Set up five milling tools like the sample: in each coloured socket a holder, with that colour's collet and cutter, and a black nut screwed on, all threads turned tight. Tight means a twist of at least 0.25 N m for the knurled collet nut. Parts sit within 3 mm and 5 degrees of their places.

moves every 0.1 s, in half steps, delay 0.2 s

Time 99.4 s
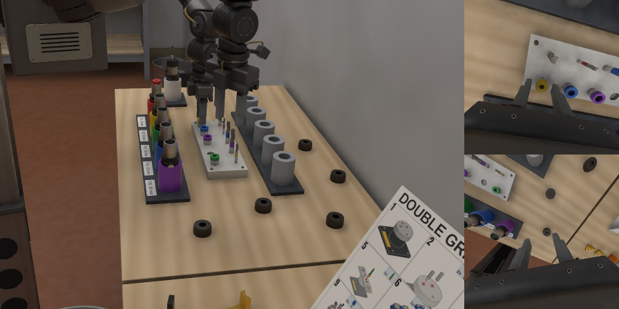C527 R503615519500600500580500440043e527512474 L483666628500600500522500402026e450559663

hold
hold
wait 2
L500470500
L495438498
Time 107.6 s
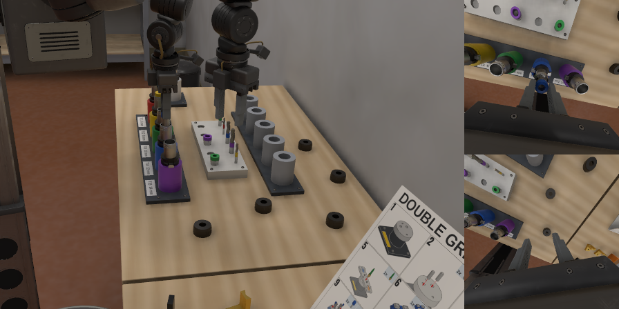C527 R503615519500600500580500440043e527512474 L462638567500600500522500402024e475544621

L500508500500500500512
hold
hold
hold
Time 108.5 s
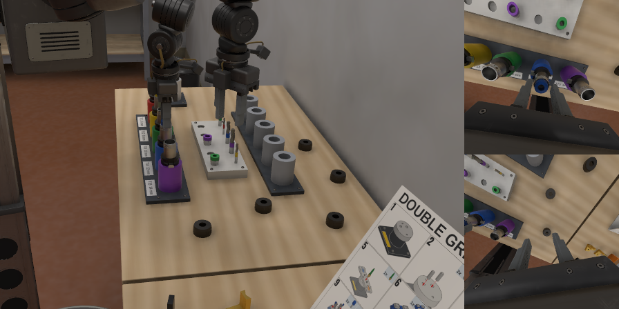C527 R503615519500600500580500440043e527512473 L462642567500600500522500402036e475546621

R535496418e484528384 L581498504
R532502426e482534396 L605528507
R524508446 L612550507
R514506474 L604572510
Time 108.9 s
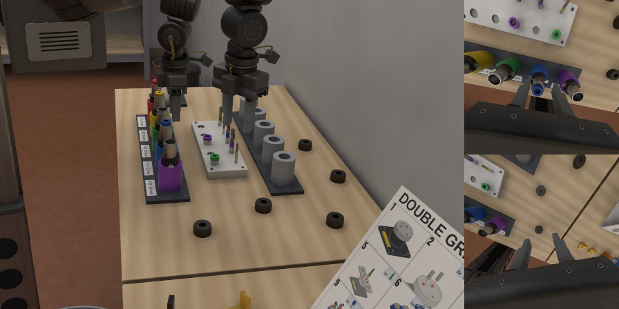C527 R509614505500600500580500440043e523516452 L473638568500600500522500402042e475543623

L587586510499502498503e503554467
L554582507e500548472
L527566503
L509540501
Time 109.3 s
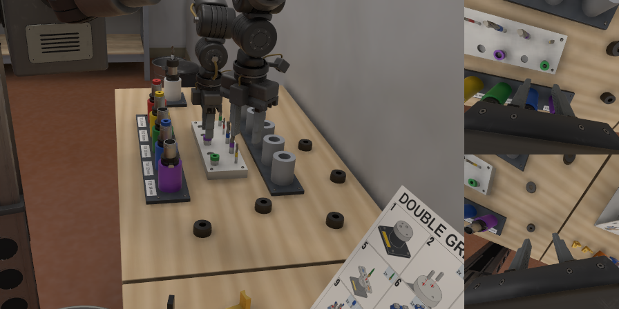C527 R512615500500600500580500440043e522517448 L493652570499600500521500402045e475552617

hold
hold
hold
hold
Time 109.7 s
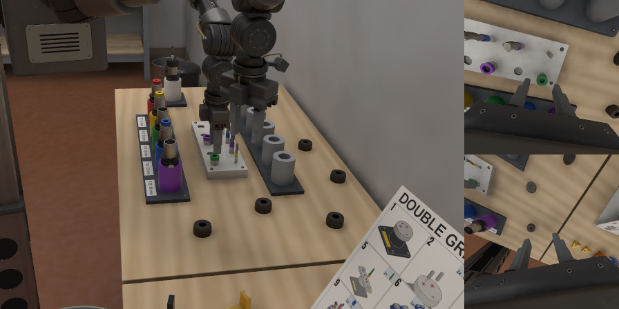C527 R512615500500600500580500440043e522517448 L495659570500600500521500402045e474556616

hold
hold
L501518497
L501534497
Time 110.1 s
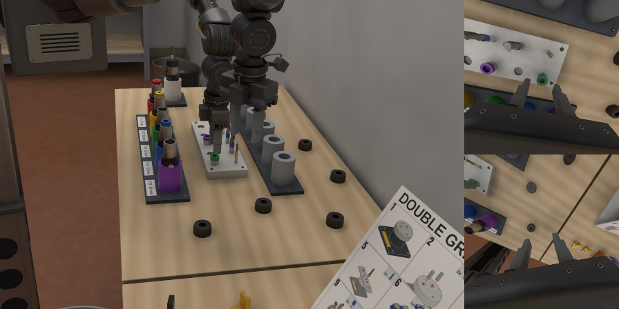C527 R512615500500600500580500440043e522517448 L495659570500600500521500402045e475556616

L499538498
L501528502500498500460
L498518501500500500460
L500506500500500500460
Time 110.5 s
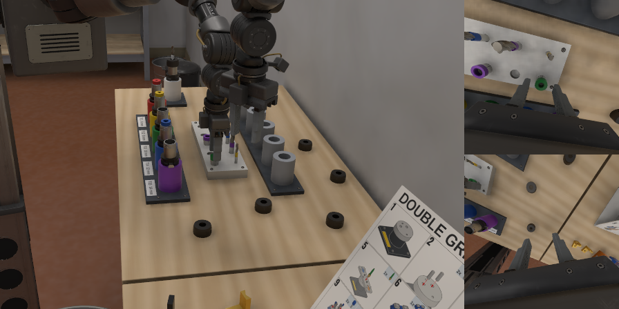C527 R512615500500600500580500440043e522517448 L495666569500600500522500402045e474561614

L500502500500500500467
L500500500
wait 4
L500474500
L496444501
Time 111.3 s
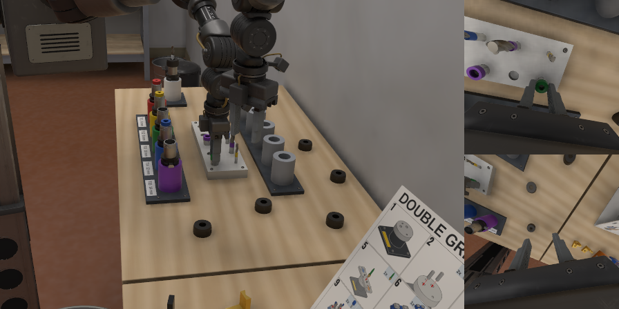C527 R512615500500600500580500440043e522517448 L495667569500600500522500402024e474561614

L486412508
L467398519
L444400532
L423412546e486432570
